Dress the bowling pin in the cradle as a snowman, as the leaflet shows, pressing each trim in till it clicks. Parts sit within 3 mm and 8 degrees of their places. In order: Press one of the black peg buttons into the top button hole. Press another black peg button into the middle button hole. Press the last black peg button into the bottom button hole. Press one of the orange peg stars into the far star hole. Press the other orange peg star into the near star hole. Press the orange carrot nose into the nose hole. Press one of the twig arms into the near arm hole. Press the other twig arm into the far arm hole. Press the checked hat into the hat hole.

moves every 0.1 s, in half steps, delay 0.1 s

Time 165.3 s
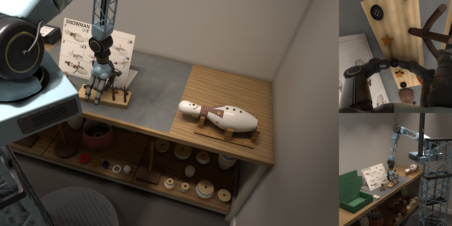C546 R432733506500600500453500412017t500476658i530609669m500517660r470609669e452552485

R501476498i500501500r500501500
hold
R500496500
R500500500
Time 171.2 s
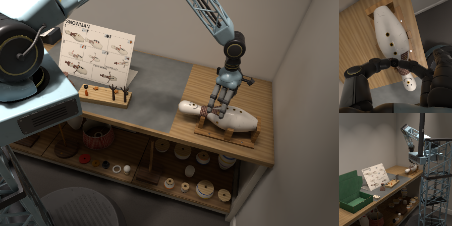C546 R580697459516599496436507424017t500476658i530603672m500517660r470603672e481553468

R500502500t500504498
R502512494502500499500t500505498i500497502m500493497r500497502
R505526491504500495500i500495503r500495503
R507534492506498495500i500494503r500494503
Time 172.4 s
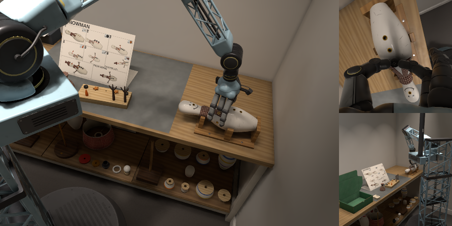C546 R582707457519598500437513423016t500477658i530594676m500516660r470594676e487557465

hold
Rt500503499m500495498
Rt500501500m500499500
Rt500499500m500501500
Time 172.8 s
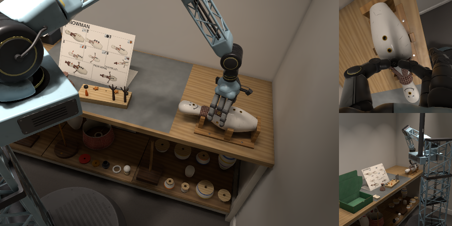C546 R582707457519598500437513423016t500476658i530594676m500516660r470594676e487557465

hold
Rt500499499m500501499
Rt500499500m500502500
R499500502t500495500m500505500
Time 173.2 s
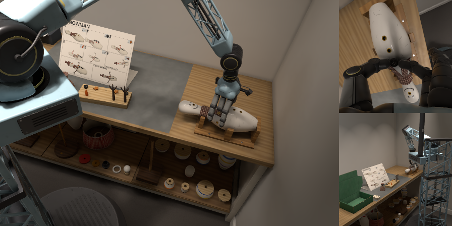C546 R582707457519598500437512423019t500475658i530594676m500517660r470594676e487558465

Ri500515492m500507500r500515492
Rt500496499i500517491r500517491
Rt500500499i500517490r500517490
Rt500503499i500516489r500516489
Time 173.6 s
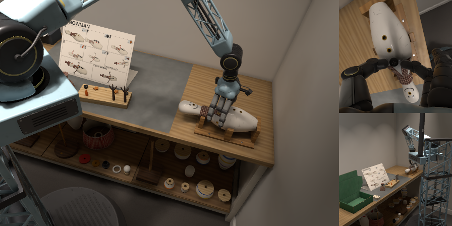C546 R582707457519598500437512423029t500471658i530605671m500523660r470605671e487558465

Rt500503500i500514490r500514490
Ri500511492r500511492
R500498500
R500494500i500502498r500502498
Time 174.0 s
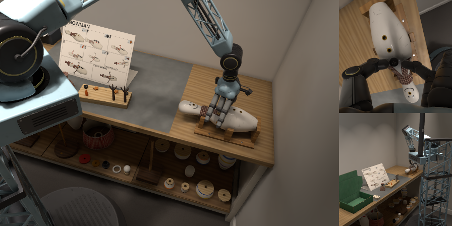C546 R582707457519598500437512423028t500473658i530623659m500524660r470623659e487558465

R498490499
R498486499t500503500m500497500
R499486502494502505500t500505500m500495500
R501488502492502506500
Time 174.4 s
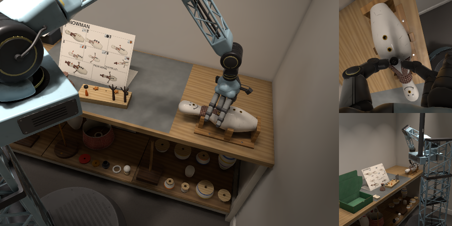C546 R582706457520598500437513423027t500473658i530624657m500524660r470624657e486556465

R501496502494500505500t500504500m500495500
R501500496497500503500t500503500m500495500
R502502494t500503500m500495500
R502504501t500503500m500495500
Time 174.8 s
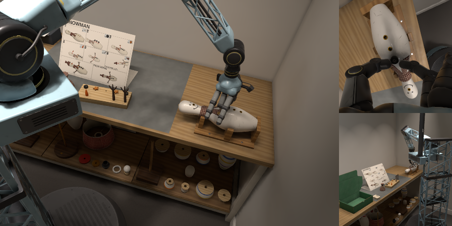C546 R582704457516599496436507423017t500478658i530625657m500518660r470625657e484559468

R499508504t500504500m500495500
R500510500t500504500m500495500
R502514499t500504499m500495500
R504516499t500504499m500495500
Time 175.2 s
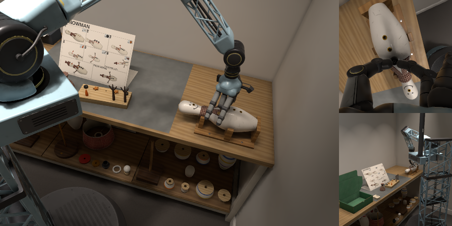C546 R582705458516599496436507423009t500481658i530625657m500513660r470625657e484561468

R502522499t500504500
R503524497m500496501
hold
Rt500504501
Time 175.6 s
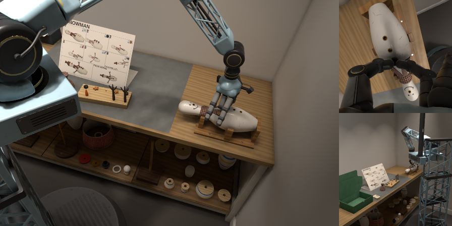C546 R582706458516599496436507423003t500484657i530625657m500511659r470625657e485562468

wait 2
R501506498t500504501m500499501
R496490499t500498501m500504501
R482474505499494498500t500492501m500510501
R461464511497486491500t500488500m500512500
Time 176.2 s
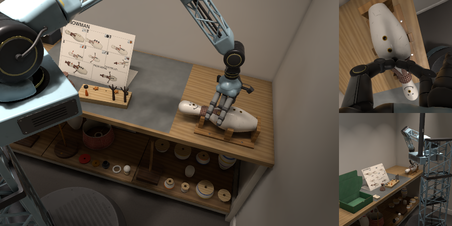C546 R582706457516599496436507423000t500487658i530625657m500511660r470625657e484561468

R436472524495474482500t500488500m500512500
R417490531492464477500t500489500m500509500
R414500528491464476500t500493500m500506500
R420504523490468478500
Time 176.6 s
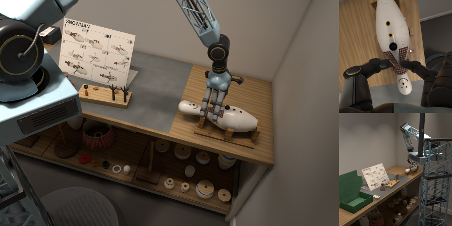C546 R571701462528596497452511413026t500475658i530625657m500524660r470625657e475547470

R424508523489472480500
R413510530486470483500e514456462
R401512535484466485500e492476491
R393516540483466486500e460496528
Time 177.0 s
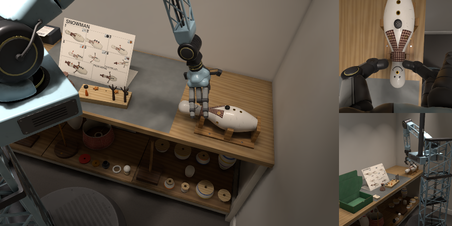C546 R554702467542591497474509404033t500471658i530625657m500527660r470625657e477534462

R393518540482468490500e434508553
R397520535480468498500e413516565
R402520533479470502500e402518568
R411520529480474504500e407520559
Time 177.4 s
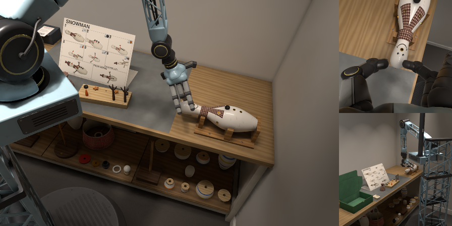C546 R532705475549587497500497400033t500471658i530625657m500527660r470625657e465534470

R422518528483478507500
R432516525484480510500
R437514522486482512500
R443514522488486513500
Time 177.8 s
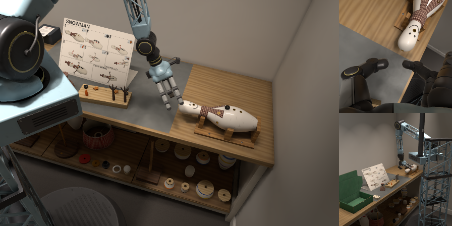C546 R515709481546589494518485403033t500471658i530625657m500527660r470625657e445538481

R448512520490486514500e377546546
R443514522489482515500e386544536
R427518526485478523500e395546528
R410522533480474530500e412542521
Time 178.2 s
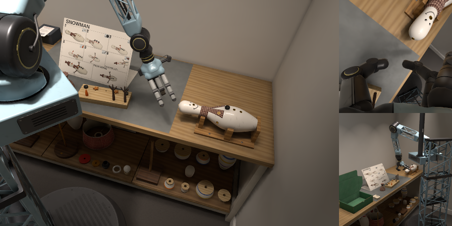C546 R505711485539592492528480406033t500471658i530625657m500527660r470625657e421547491

R403526535480472538500e448532513
R407528536483472543500
R414530534485472548500
R417532533489472549500
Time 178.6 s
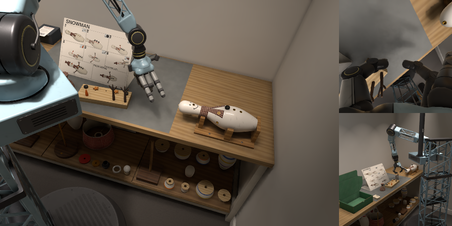C546 R483717493516597484553478418033t500471658i530625657m500527660r470625657e408554494

R421534532493474550500
R430534529495476544500
R447532523498482533500
R462528515500490521500
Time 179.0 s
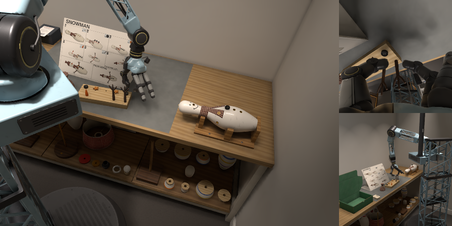C546 R466724499488597477573493432033t500471658i530625657m500527660r470625657e417558495

R481522507
R493514504
R498510501
R498506501
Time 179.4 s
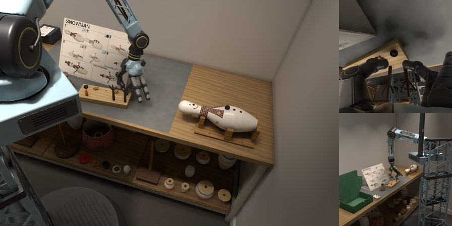C546 R460729502480595476576500435033t500471658i530625657m500527660r470625657e421563495

hold
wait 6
R501500498
hold
hold
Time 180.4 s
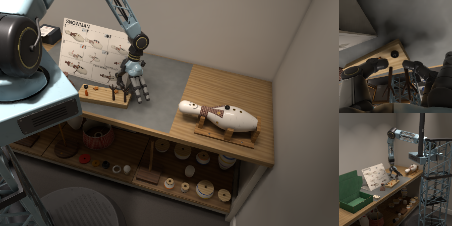C546 R460730502480595477576500435033t500471658i530625657m500527660r470625657e421563495

R501512498
R501524498
R500528500
R499524502
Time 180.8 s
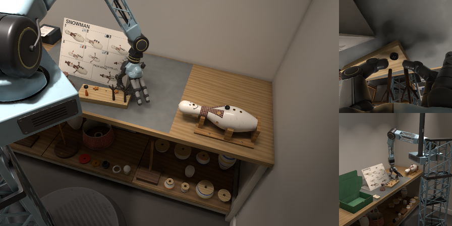C546 R460733501480595476576500435033t500471658i530625657m500527660r470625657e422565496

R500522500
R501520498
hold
Rt500503501m500499501
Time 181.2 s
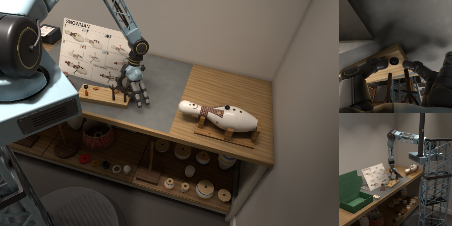C546 R460737501480595476576500435033t500471657i530625657m500527659r470625657e422569496

R502508501t500507501m500495501
Rt500510501m500492501
Rt500511501m500489501
Rt500498501m500489501
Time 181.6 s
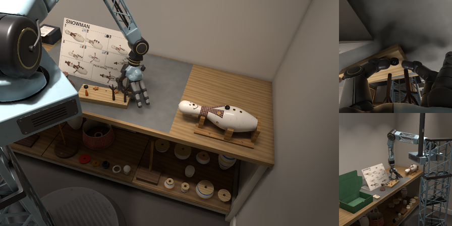C546 R460737502480595477576500435024t500476658i530625657m500523659r470625657e423569496

Rt500498499i500499501m500500499r500499501
Rt500501498i500494505m500496497r500494505
Rt500506496i500493506m500493494r500493506
R501504498i500493506r500493506
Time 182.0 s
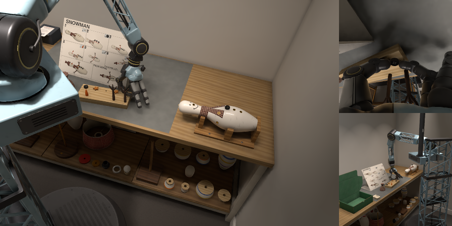C546 R460737502480595477576500435018t500476656i530622660m500518658r470622660e423569496

R502496499t500509498i500492506m500489496r500492506
R502490499i500492506r500492506
R502486499t500509498i500492506r500492506
R501482498t500507498i500492505m500492497r500492505
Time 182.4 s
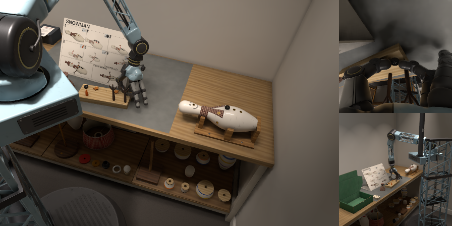C546 R460736502480595477576500435016t500478657i530613667m500517659r470613667e423569496

R500480500t500504499i500492505m500496498r500492505
R500478500m500495498
R500476500i500494503r500494503
R500476500t500505498m500493497
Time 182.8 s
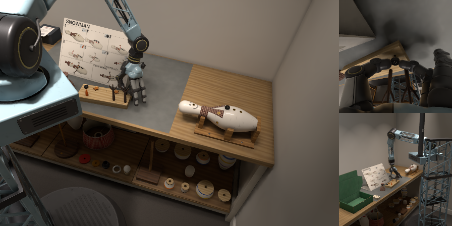C546 R460732501480595477576500435016t500478658i530604672m500518660r470604672e422565496

R500484500i500496502r500496502
Ri500495502r500495502
hold
hold
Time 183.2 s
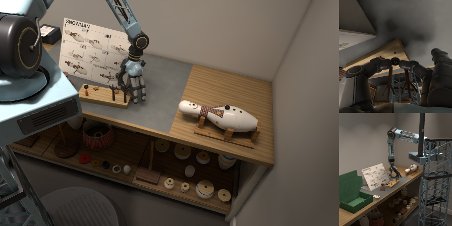C546 R460729502480595477576500435016t500479657i530598675m500518660r470598675e421563495

R507484496499502498500i500497501r500497501
R519466491500506492500
R538452485501514475500
R553448479504522461500t500506498m500491496
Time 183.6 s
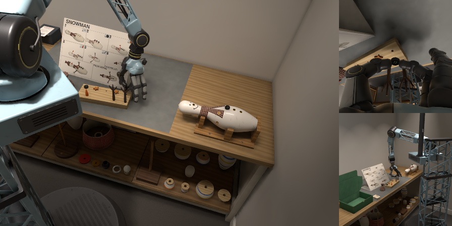C546 R462726501482596477575498434016t500479657i530595676m500518660r470595676e420560495

R562448475504526453500t500507497m500489495
R574448470507528450500m500488494
R583450467510530449500t500508496m500486493
R590452465511530449500t500509495m500485492
